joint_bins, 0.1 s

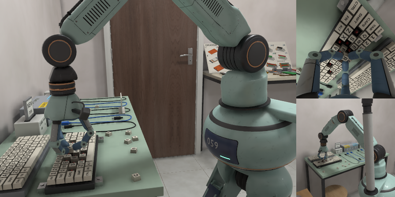R joints 5 36 90 1 46 7, 536 -49 900, 0 0 -100, 97 -22 0, 16, tips 0 -16 132, 14 8 132, -14 7 132. Torso joints 275. Base. Camera 646 564 1173, -48 -85 -23, -87 49 -2

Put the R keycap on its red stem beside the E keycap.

128 129 126 130 129 132 1 128 128 128 128 128 128 128 128 128 128 128 128 128
